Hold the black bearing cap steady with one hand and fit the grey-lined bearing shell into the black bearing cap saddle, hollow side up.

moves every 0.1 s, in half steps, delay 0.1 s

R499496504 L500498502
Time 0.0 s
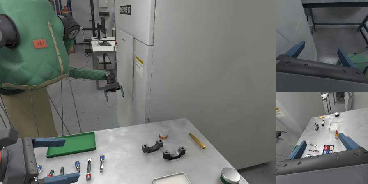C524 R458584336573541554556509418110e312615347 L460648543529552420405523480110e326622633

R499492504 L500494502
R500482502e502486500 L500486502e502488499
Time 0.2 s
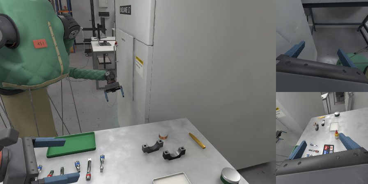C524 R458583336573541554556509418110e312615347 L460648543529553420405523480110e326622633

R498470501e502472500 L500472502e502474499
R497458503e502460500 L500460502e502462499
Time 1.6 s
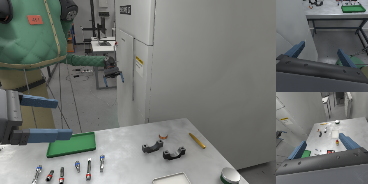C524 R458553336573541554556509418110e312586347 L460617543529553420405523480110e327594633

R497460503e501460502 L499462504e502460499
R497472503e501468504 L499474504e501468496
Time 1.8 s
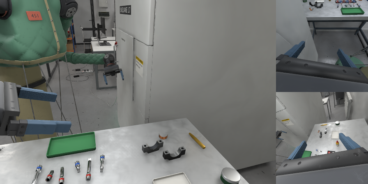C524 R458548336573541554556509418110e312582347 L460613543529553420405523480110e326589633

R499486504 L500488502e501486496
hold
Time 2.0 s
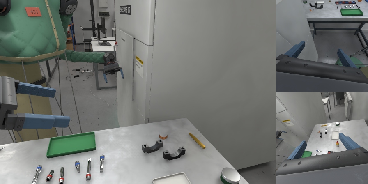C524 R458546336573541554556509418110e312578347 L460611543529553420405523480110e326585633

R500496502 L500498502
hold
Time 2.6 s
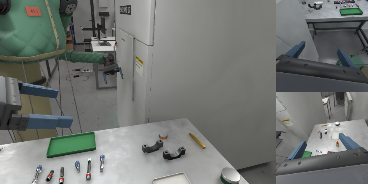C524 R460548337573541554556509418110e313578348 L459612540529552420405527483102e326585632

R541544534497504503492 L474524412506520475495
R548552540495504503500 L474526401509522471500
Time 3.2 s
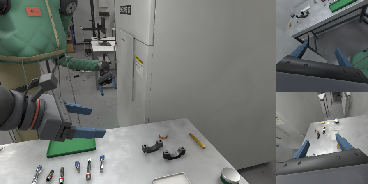C524 R475565348574546549551508414081e320584352 L454619509529553420417555507087e330595621

R548556540495506503493e534524520 L541484421522504470495
R548554540495506503500e536524523 L554476431523500471500
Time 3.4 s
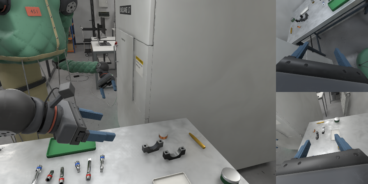C524 R480572353575548546549507413074e323587355 L457619499532555423424564514082e334601613

R548552540495506503494e538524523 L560470436525498473496
R548554542495504503500e539524526 L562470437526496475500
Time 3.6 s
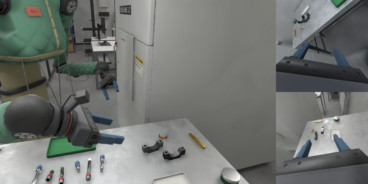C524 R486578357575549544547507412068e327589357 L464616492539558429431570520078e339607603

R549556543495504503493e543524529 L568472432528496476495
R549556543497506503500 L569480428530500478500
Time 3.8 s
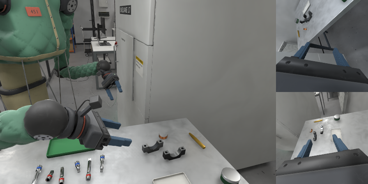C524 R491585361575551542546506411062e331592360 L471613484545561435438574526073e345613593

R548554540497506503494 L564488429533502483497
R546554540495506505500 L562492430534504488500
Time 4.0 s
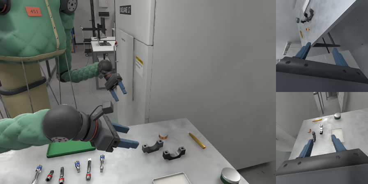C524 R497592365575552540544506410055e335595363 L479612476550565443444575536070e354617581

R546552540495506503493 L558498430535504492496
R548552542495504503500 L556506429536506496500
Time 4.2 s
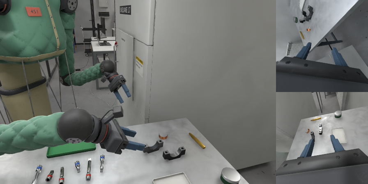C524 R502598369575554538542505409049e339597366 L486612468552570451447571546066e364621571

R548554542495504503494e548522540 L554510431537508499496
R548554540495506503500e549522543 L552512428536508503500
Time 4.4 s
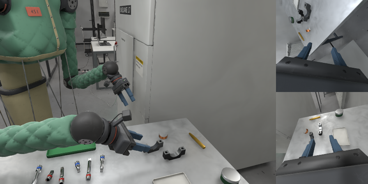C524 R508604373575556536541504409043e343599369 L492613460552575460449565557062e375622561

R546556540497506505497e548520540 L550514428535510506495
R536560531495508505500 L550512421535512510500
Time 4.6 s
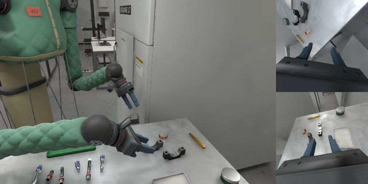C524 R513611378575557534539503408040e348601374 L498615452550581469450556567057e386622553

R524562520493510504500 L549512417531512516496
R508550510492508506500 L540512417525512524500e605466397
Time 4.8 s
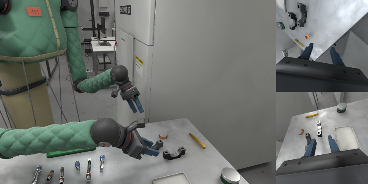C524 R517618380575559530536502407040e351604378 L503617442545587478452544576053e398621543

R499536504495506505500 L533510422518514529497
R498518501 L524506426511514533500e589458412
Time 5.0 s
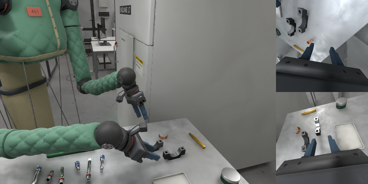C524 R518623381574562527534501406040e352605380 L508619433535592484451532581050e409618532

L516504432504512536496e594454434
L515502438501512537500e583452438
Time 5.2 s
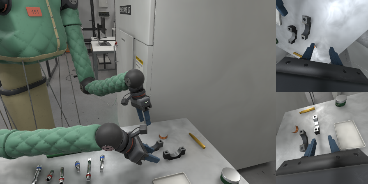C524 R518625381574562526533500405040e352605381 L510620425522597486452523584046e418613523

L513504444499510537497e560452428
L509502445497508536500
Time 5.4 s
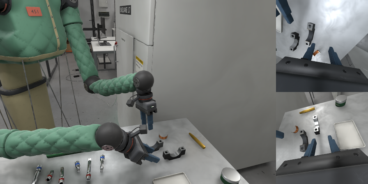C524 R518625381574562526533500405040e352605381 L512620418508599486453516587043e427608517

L508500442497510536497e561446434
L507500444498510534500e582442458
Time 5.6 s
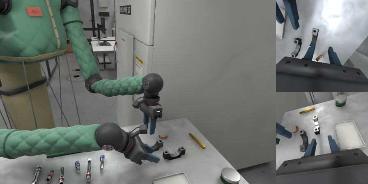C524 R518625381574562526533500405040e352605381 L513621412493599485454510588040e431604509

L508502450498508533500e591440470
L505516470498506526500e573452487
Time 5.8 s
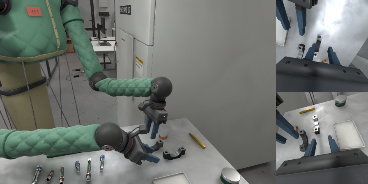C524 R518625381574562526533500405040e352605381 L514622405480597486456504590040e439598505

L502530490498504518500e551468500
L498522501498502510500e529484501
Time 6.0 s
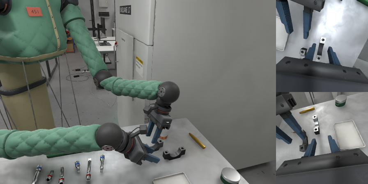C524 R518625381574562526533500405040e352605381 L515624402471595486458500591040e446594503

hold
hold
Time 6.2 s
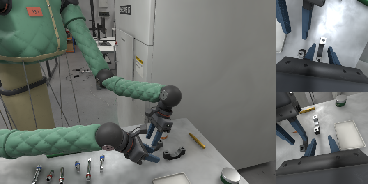C524 R518625381574562526533500405040e352605381 L514626402468594486459500591040e449593505

R498496501
hold
